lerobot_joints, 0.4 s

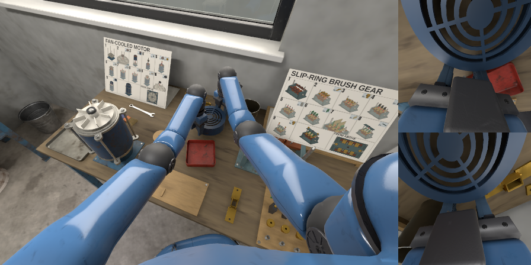R joints 5 52 45 0 -96 -125, 710 -275 43, 2 -1 -100, 87 50 1, 43. L joints -32 56 37 0 -93 -29, 623 -121 39, 0 0 -100, -87 -49 0, 43. Torso joints 595. Base. Head -13 53. Camera 104 -17 713, 59 -13 -80, -22 -98 0
{"right_j1.pos": 5.3, "right_j2.pos": 52.0, "right_j3.pos": 45.0, "right_j4.pos": -0.3, "right_j5.pos": -95.9, "right_j6.pos": -125.0, "right_grip.pos": 45, "left_j1.pos": -31.9, "left_j2.pos": 55.6, "left_j3.pos": 37.1, "left_j4.pos": -0.2, "left_j5.pos": -93.0, "left_j6.pos": -28.5, "left_grip.pos": 45, "t1.pos": 595.3, "forward.pos": 0.0, "left.pos": 0.0, "turn_left.pos": 0.0, "pan.pos": -12.6, "tilt.pos": 52.8}

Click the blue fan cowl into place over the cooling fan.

{"right_j1.pos": 4.8, "right_j2.pos": 51.7, "right_j3.pos": 45.0, "right_j4.pos": 0.6, "right_j5.pos": -96.5, "right_j6.pos": -124.8, "right_grip.pos": 45, "left_j1.pos": -32.3, "left_j2.pos": 57.1, "left_j3.pos": 34.3, "left_j4.pos": -0.3, "left_j5.pos": -91.2, "left_j6.pos": -27.7, "left_grip.pos": 45, "t1.pos": 628.8, "forward.pos": 0.0, "left.pos": 0.0, "turn_left.pos": 0.0, "pan.pos": -12.5, "tilt.pos": 52.7}
